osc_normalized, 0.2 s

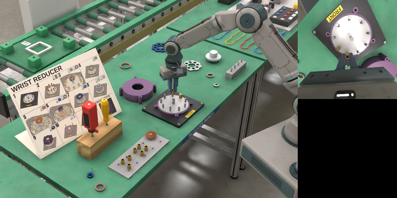R 580 266 65, 0 0 -100, 17 98 0, 13. Base. Camera -707 1140 1152, 70 -41 -59, -51 -86 0

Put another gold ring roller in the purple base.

[0.000, 0.000, -0.009, 0.000, 0.000, 0.000, 1.00, 0.000, 0.000, 0.000]
